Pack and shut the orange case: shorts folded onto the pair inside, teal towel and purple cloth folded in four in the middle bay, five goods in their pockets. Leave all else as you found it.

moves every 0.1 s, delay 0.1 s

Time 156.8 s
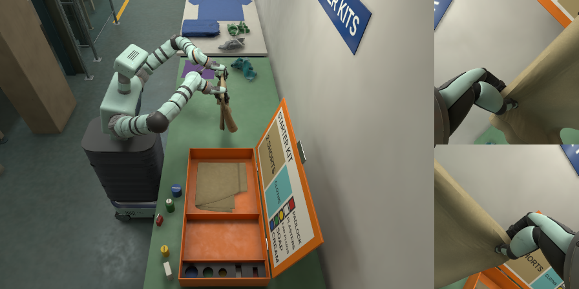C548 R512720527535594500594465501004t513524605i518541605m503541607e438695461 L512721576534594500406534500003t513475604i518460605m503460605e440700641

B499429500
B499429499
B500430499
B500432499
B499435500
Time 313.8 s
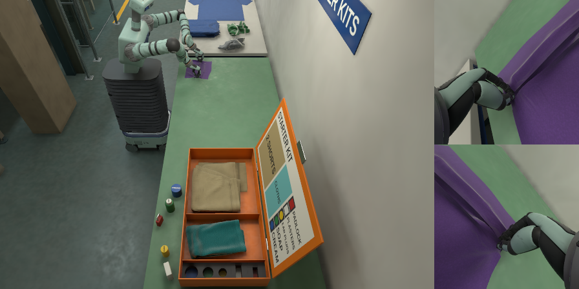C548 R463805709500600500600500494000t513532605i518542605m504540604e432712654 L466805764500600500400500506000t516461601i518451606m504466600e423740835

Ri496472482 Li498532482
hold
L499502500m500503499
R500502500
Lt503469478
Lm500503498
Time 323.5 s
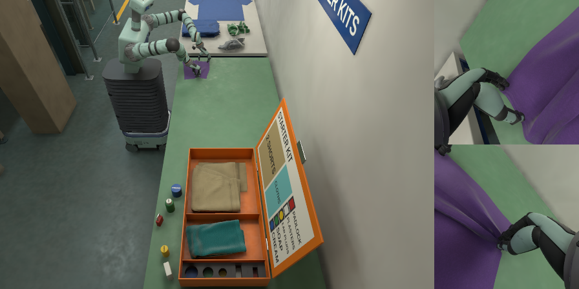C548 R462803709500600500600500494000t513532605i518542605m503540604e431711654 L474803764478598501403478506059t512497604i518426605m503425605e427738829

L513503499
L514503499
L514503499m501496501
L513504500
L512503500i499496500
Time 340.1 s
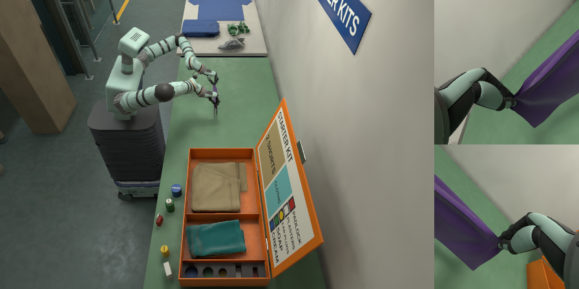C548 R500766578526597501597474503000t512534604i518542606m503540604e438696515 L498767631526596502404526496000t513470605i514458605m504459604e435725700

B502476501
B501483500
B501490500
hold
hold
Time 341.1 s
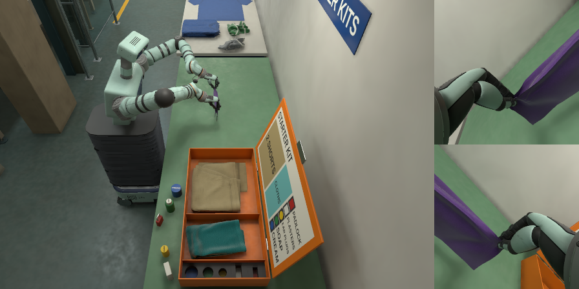C548 R501766566526597501597474504000t512534604i518542606m503540604e439696503 L499767620526596501404527496000t513470605i514458605m504459604e436725688

hold
hold
hold
hold
R506500499 L507500500
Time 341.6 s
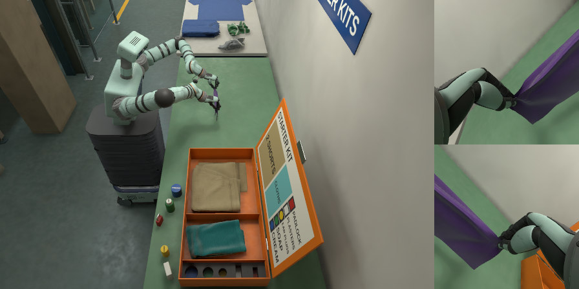C548 R501766566526597501597474504000t512534604i518542606m503540604e439696504 L499767620526596501404526496000t513470605i514458605m504459604e436725688

R513503499500501500500 L515502500500501500500
R515506500 L518504500
R514506500500501499500 L518505500500501500500
R511508499 L514507500500502500500
R507510499500501499500 L509509500
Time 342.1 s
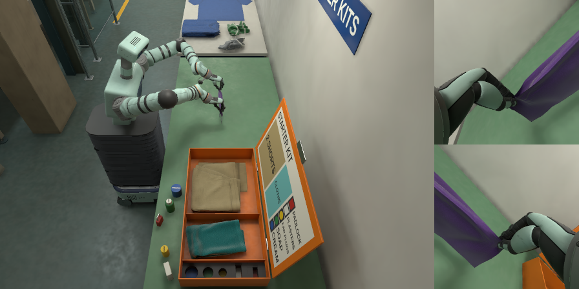C548 R508769566526597500597474502000t512534604i518542606m503540604e442700505 L508770620526597501403526498000t513470605i514458605m504459604e438728686

R503513500500501498500 L504512500500501498500
R500516500500501497500 L500516500500501497500
R498519500500501496500 L498519500500500496500
R497519500500500495500 L496519500500500495500
R489515499500500494500e505511501 L489515500500500493500
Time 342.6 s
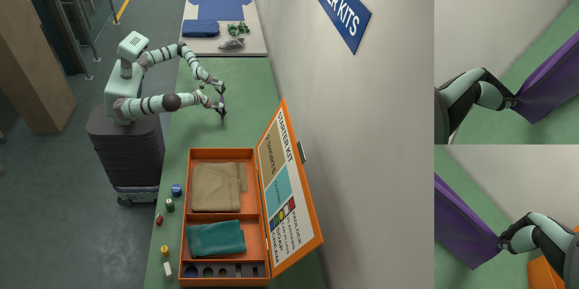C548 R510778566530595500595470501000t512534604i518542606m503540604e446706507 L510778621529596501404529499000t513470605i514458605m504459604e439734686

R480511499500500492500e503508500 L481511500500500492500
R475509500500500492500e503508499 L476509500500500492500
R474509500500500493500e504511500 L474509500500500492500
R476510500500500493500 L475510500500500493500
R478511500500500493500e506520498 L477511500500500494500e496512504
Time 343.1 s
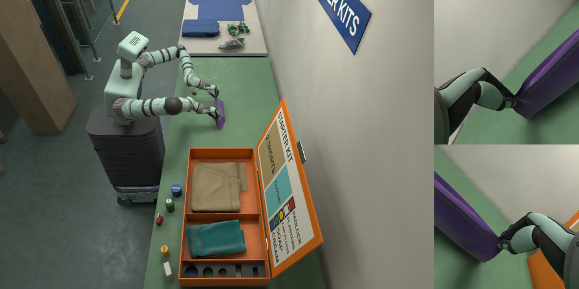C548 R499786566544590500590456501000t512534604i518542605m503540604e448711507 L499786621544590501410544500000t513470605i514458605m504459604e436742690

R478511499500500494500e506527496 L479510500500500494500
R478511499500500495500e505529493 L479510499500500495500
R479510500500500496500e504530493 L478510499500500496500
R479510500500500496500e502532493 L479510499500500496500
R480511500500500496500e501533493 L480511500500500497500
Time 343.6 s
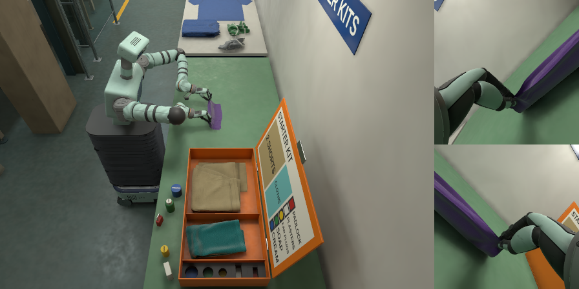C548 R488792566552585500585448501000t512534604i518542605m503540604e450724504 L487792620553585500415553499000t513470605i514458605m504459604e433750692

R481510499500500497500e499533493 L481510500500500497500
R482510499500500498500e498532493 L482509500
R483509500500500498500e497531493 L483508500501500498500
R483508500500500498500e495531494 L484508500
R484507500e494529493 L484507499500499499500
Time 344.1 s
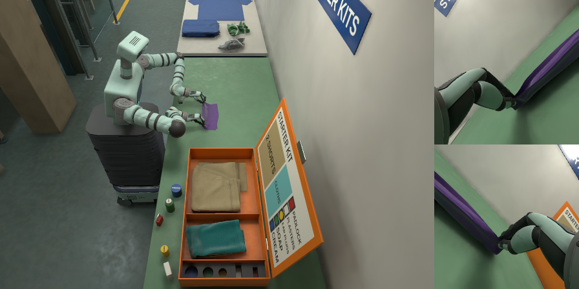C548 R479797566556583500583444501000t512534604i518542605m503540604e450743500 L479797620556583500417556500000t513470605i514458605m504459604e430757693

R485506500e493527494 L485506500
R487506500500500499500e493525494 L487505500500500499500
R492503500e495515497 L492502499
hold
L499499500
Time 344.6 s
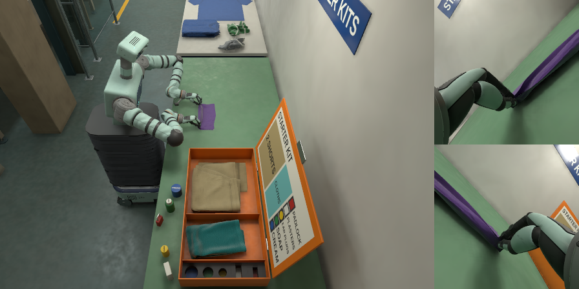C548 R473801566557582500582443501000t512534604i518542605m503540604e446757497 L472801620558582501418558499000t513470605i514458605m504459604e428763693

hold
Rt507539474i496472483m502487492 Li502512495m500504498
R499497499501500501500t504528484i497483490m501496496 L499498500500500501500t501488496i503505498m500497500
R498496499501500502500t501501498i499505499m500513501e498500496 L499497500500500503500t500504499i502490501m499485501
R498496500500500503500t500481501i500520501m500524502e497503496 L499496500500500503500t499515499i501478501m500478501
R499497500500500503500t500477501i500524500m500523501e498502496 L499496499500500503500t499519499i500478500m500482500
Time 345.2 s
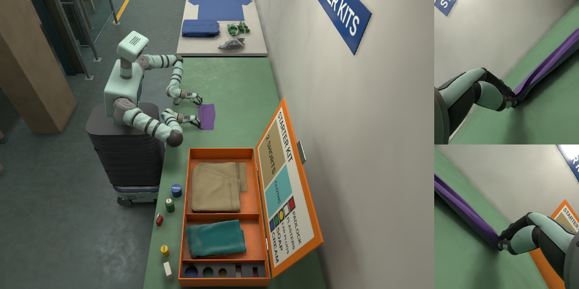C548 R472800566555583501583445500000t512534603i519545605m503546604e445757496 L472801620555583501417555499005t513470605i517455606m504451605e428762693

R499497500500500503500t500477501i499521500m501518500e498502496 L499496499500500503500i501482499m500487500
R498497500500500503500t500490499i499510499m500507499e498502497 L499496500500500502500t500507500i500492499
R498496500500500502500i499502500m500502500e498502497 L498496500500500502500
R499496500500500502500i500499500e498502497 L498497500500500503500
Re499500498 L499497500
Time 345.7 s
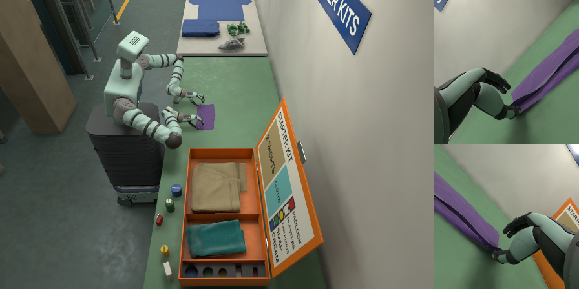C548 R472799566551586501586449500041t513513604i517567605m503566605e444759494 L471799620551586500414551499041t513488604i517434605m503435605e429760693

hold
hold
hold
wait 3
R497492499500497503500t500497501i500504500m500504500 L498493501500503503500t500504500i500496500m500496500
R496486498499494505500 L497486502501506505500
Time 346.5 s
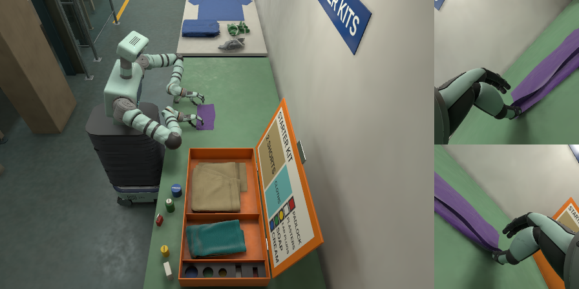C548 R472799566550587501587450500040t513512604i518566605m503566605e444759494 L472799620550587500413550499040t513487605i517434605m503434605e429760693

R496484498499493506500 L497483502501506506500t500503500
R496484498499493507500 L498484501501507507500
R497485498499492508500t500499500 L498486501501508508500
R498487498499492508500 L499487501500508508500
R499489499499491506500 L500490500501509506500
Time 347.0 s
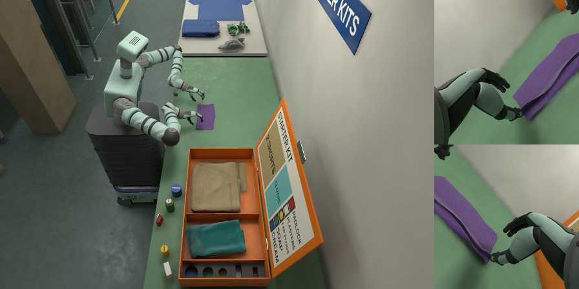C548 R470792565539592505591461513047t512509605i518569605m503570605e443746487 L470792621538592496408539511047t512491605i517431605m503431605e427746699

R499492500499489504500 L500492500502511504500
R500494501499487503500 L502494499502512503500
R500494502498487503500 L504495498502513503500
R500494502498487504500e493484491 L505495497501514504500
R500495502498487504500e493485492 L506495497501514504500
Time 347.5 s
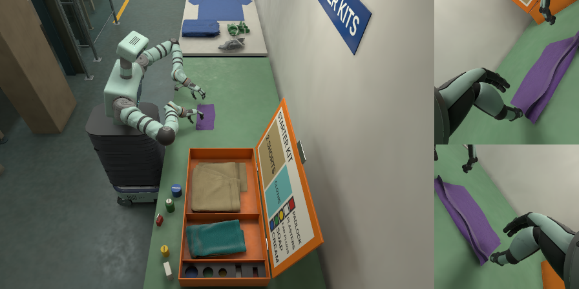C548 R470789566529595509589470534048t512509605i518569605m503570605e439737481 L471789621529595492410530532048t512491605i517431605m503431605e423737703

R501495503498486503500e494488494 L507494496502514503500
R501495504498485503500e495489495 L508495496502514503500e501486497
R500496505498486504500e497490498 L509496495502514503500
R500496506498486504500e499489501 L509495494502515503500
R501497506498485503500 L509497493502515504500
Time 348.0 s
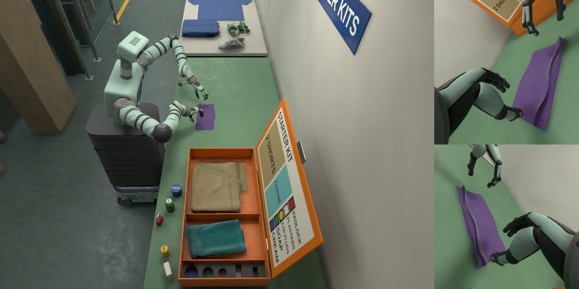C548 R471787568518598511577479560048t512509605i518569605m503570605e436729478 L476787618519598489422522558048t512491605i517431605m503431605e422730703

R501497507499485503500 L510497493502515503500
R500497507498485504500 L509497493502515503500
R500497507498485504500 L509497493503514503500
R500498508498486503500 L508498492503514502500
R501499508497486501500 L507499491503515502500
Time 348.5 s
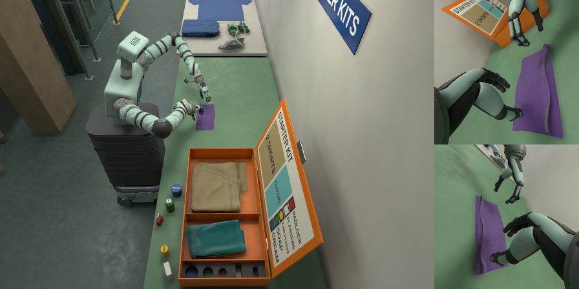C548 R471786572508599512558486580048t512509605i518569605m503570605e436723480 L482786614509599489440514579048t512491605i517431605m503431605e427723698

R500500510497485501500 L507500489503515501500
R500501512497486501500 L506501488503514501500
R500502513497487501500e511493519 L505502487503513501500
R500502514497487501500 L506502485502513501500
R500502515497487500500 L505503485502513501500
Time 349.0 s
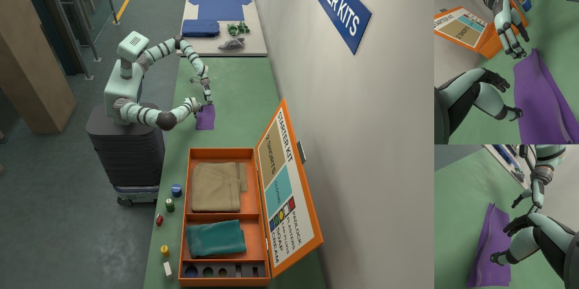C548 R472787578503600508535492593048t512509605i518569605m503570605e441718488 L486787608504600493463508593048t512491605i517431605m503431605e435725690

R499504515497487500500 L505503485503512500500
R499504515498488501500 L505503484503512500500
R499504515498489501500 L504504484502511501500
R499504514498489500500 L504504485502510501500
R500503514498490500500 L504504485502510500500
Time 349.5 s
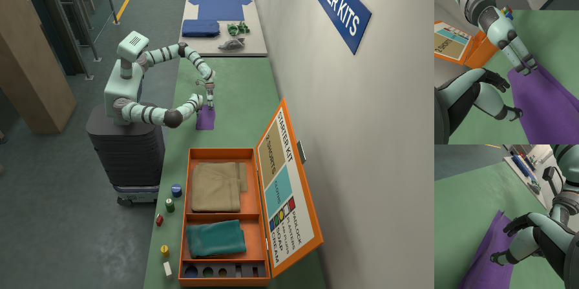C548 R472790587501600503512497599048t512509605i518569605m503570605e447722496 L490790600500600497485503599048t512491605i517431605m503431605e442732680

R500504513498491500500 L503503486502510500500
R499504512498492500500 L503503488502508500500
R499501507499495500500 L502501493501504500500
R499499502
L498498499500500499500
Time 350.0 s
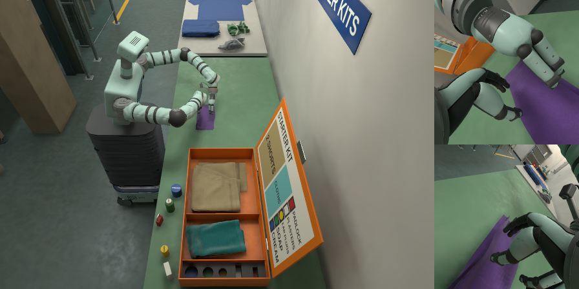C548 R473792592500600500498500600048t512509605i518569605m503570605e450727503 L492792594499600500499500600048t512491605i517431605m503431605e447736671

hold
hold
R500505501 L500505500
R502512501500501500500 L501512500e502507495
R502514501 L501514500
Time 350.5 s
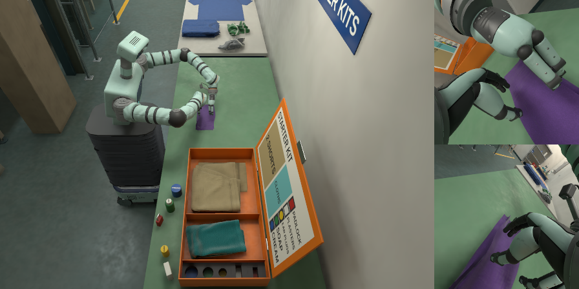C548 R473793592500600500498500600048t512509605i518569605m503570605e451728504 L492793594500600500499500600048t512491605i517431605m503431605e447737671

R501513501 L501513499
R501513501e503509507 L501513499
R501513501 L500512499
R501507501 L499507500
hold
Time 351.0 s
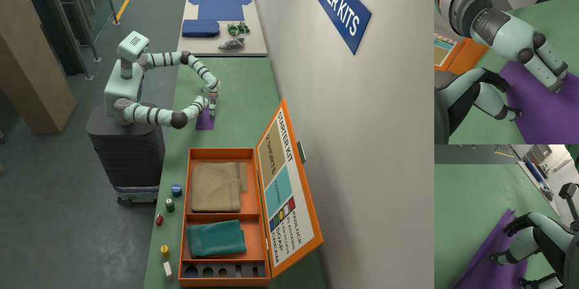C548 R474802593500600500499500600048t512509605i518569605m503570605e452733506 L493802593500600500499500600048t512491605i517431605m503431605e447741669

hold
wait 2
L499499500
R499502500 L499501500
R498505500 L499503500
R498505500 L499504500
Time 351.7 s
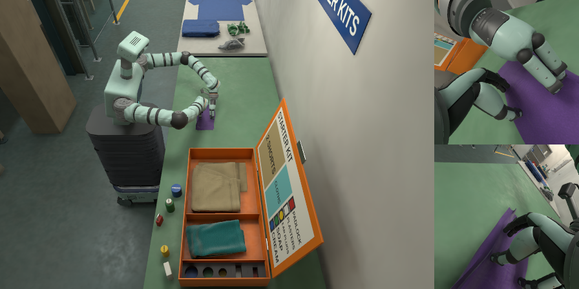C548 R475803593500600500499500600048t512509605i518569605m503570605e452734506 L493803593500600500499500600048t512491605i517431605m503431605e447742669

R499505500 L499504500
R499504499 L498503500
R499504499 L498502500
hold
R500502499t501500500 Lt501500500i501500500
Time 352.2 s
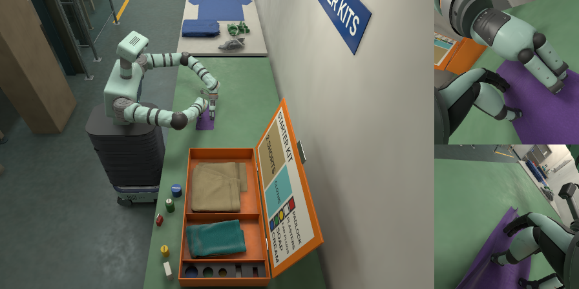C548 R474805593500600501499499600048t512509605i518570605m503570605e452735506 L493805593500600500499500600048t512491605i517431605m503431605e447743668

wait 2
Lt501500500
hold
Rt501500499 Lm500499501
hold
Li500499501
Lt501500500
R499501500
Rt500500501 L499502500499501500500t501500500i500499500m500498500
hold
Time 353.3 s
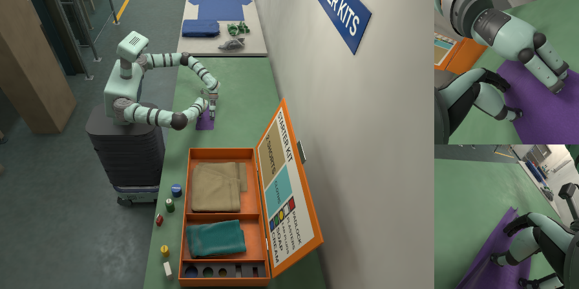C548 R474805593500600501499499600048t513509604i518569605m503570605e452735506 L493805593500600499499501600048t513491604i518431606m504431606e447744668

L499502501499500501500t501499500
hold
R500502499 Lm500501500
Rm501500500
hold
Rt499500500
Rt499502500i500497500m500497500 Lt500497501i500502500m500503500
Rt500505500i500495500m499495500 Lt500495501i500504500m500505500
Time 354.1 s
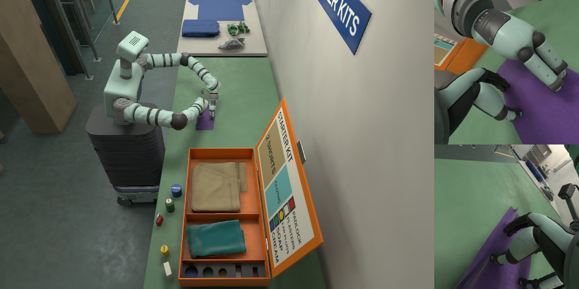C548 R474805593500600501499499600047t513509605i518570605m504570605e452735506 L493805593500600498499502600048t513491604i518430606m504430605e447744669

L499501500t500495500m500505500
R499501500i500495500m500495500 Li500505500m500505500
Rt500504500i500495500m500495500 Li500506500m500505500
R499502499t500504500i500495500m500495500 Lt500496500i500506500m500505500
Rt500504500i500495500m500495500 Lt500496500i500507500m500505500
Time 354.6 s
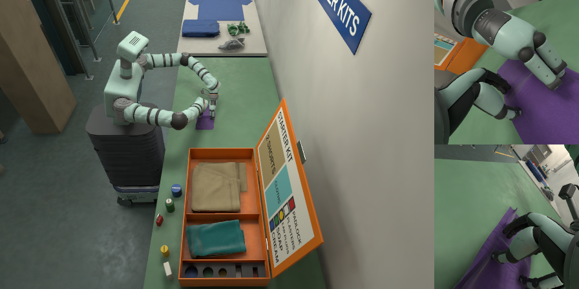C548 R474805593500600500499500600040t513513605i518566605m503564605e452735506 L493804594500600498499502600041t513488604i518435606m504436605e447744669

Rt500505500i500495500m500495500 Lt500495500i500507500m500505500
Rt500505500i500495500m500495500 Li500507500m500505500
R500501499t500505500i500495500m500495500 Lt500495500i500507499m500505500
Rt500505500i500495500m500495500 Lt500495500i500507499m500505500
Rt500505500i500495500m500495500 Lt500495500i500507500m500505500
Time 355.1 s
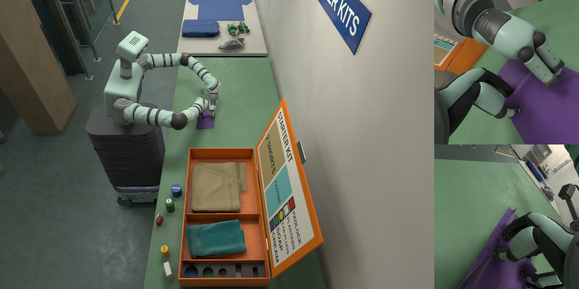C548 R474805593500600500499500600028t513518605i518560605m503556605e452735506 L493804593500600498499502600027t513484604i518445606m504444605e447744669

R499502500t500506500i500495500m500495500 Lt500495500i500505500m500505500
Rt500506500i500495500m500495500 Lt500495500i500505500m500505500
Rt500506500i500495500m500495500 Lt500495500i500506500m500505500
Rt500506500i500494500m500495500 Lt500494500i500506500m500505500
Rt500507500i500494500m500495500 Lt500494500i500506499m500505500
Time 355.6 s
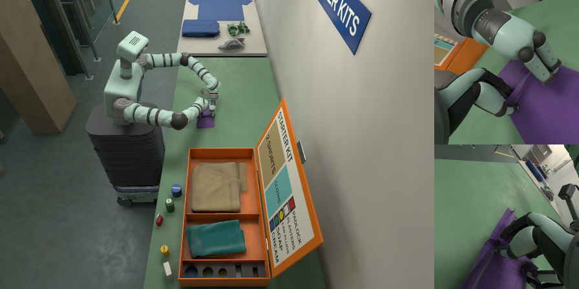C548 R474805593500600500499500600015t513524605i518554606m503549605e452735506 L493804594500600498499502600015t513479605i518453606m504451606e447744669

Rt500507500i500493500m500495500 Lt500494500i500507498m500506500
R500502499t500508499i500492499m500495500 Lt500494500m500506500
Rt500509499i500494499m500494500 Lt500494500m500506500
R499502498t500509499i500498499m500494499 Lt500493499
Rt501507498i500495499m500497499 Lt500496499i499500500m500501499
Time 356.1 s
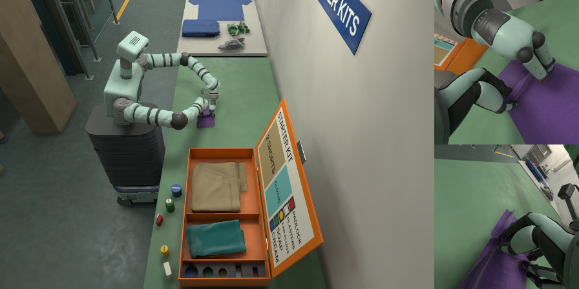C548 R474804593500600500499500600003t512530606i518548606m503543606e452735506 L493804594500600498499502600002t513474605i518459605m504459606e447744669

Rt502514495i499490497m501495497 Lt501490497i499504498m500503498
Rt502520492i499485495m501492496 Lt501484495i498509497m500505497
Rt502522492m501492496 Lt502481493i499511495m500506496
R499501500 Lm501506497
hold
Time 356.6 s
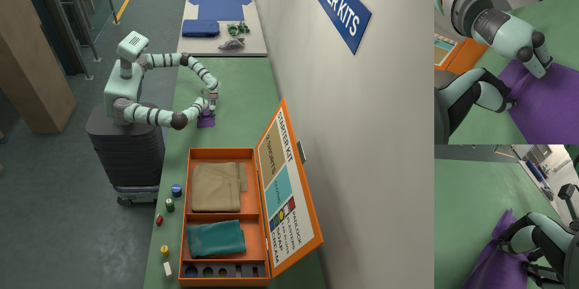C548 R474804593500600500499500600000t512531605i518544605m504541606e452735506 L493804593500600498499502600000t513471605i518459605m503461605e447744669

R499502499i498489495 Lt501481493m502507497
L498501500
hold
hold
hold
